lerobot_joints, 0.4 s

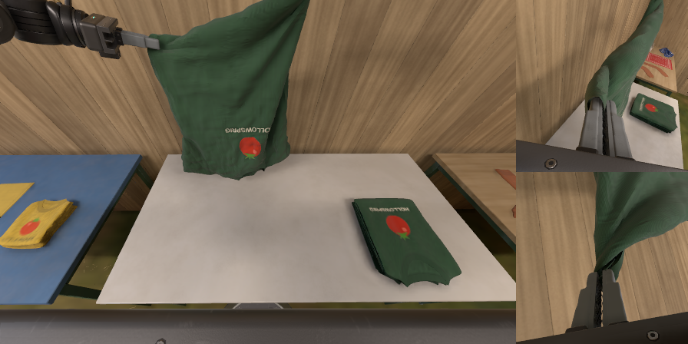R joints 143 31 -105 85 -49 17 -51, 641 -135 777, 71 50 -50, -57 82 0, 4. L joints 108 54 -84 81 -36 45 -95, 645 256 645, 33 -91 -26, -94 -34 -1, 3. Torso joints 865. Base. Head 0 49. Camera 128 0 758, 65 0 -76, 0 -100 0
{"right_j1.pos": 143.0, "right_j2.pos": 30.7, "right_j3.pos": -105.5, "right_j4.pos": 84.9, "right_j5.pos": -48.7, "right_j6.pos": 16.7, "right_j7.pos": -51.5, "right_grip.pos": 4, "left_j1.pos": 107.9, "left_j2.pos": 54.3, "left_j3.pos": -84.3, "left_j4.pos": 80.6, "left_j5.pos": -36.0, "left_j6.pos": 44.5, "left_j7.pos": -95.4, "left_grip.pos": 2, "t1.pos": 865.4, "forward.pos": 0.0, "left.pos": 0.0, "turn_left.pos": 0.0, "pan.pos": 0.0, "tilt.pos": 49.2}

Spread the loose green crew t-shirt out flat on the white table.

{"right_j1.pos": 142.1, "right_j2.pos": 30.2, "right_j3.pos": -105.7, "right_j4.pos": 83.5, "right_j5.pos": -47.9, "right_j6.pos": 16.0, "right_j7.pos": -51.9, "right_grip.pos": 0, "left_j1.pos": 107.8, "left_j2.pos": 53.2, "left_j3.pos": -84.6, "left_j4.pos": 79.0, "left_j5.pos": -35.9, "left_j6.pos": 43.9, "left_j7.pos": -95.6, "left_grip.pos": 0, "t1.pos": 865.4, "forward.pos": -0.1, "left.pos": 0.0, "turn_left.pos": 0.0, "pan.pos": 0.0, "tilt.pos": 49.9}
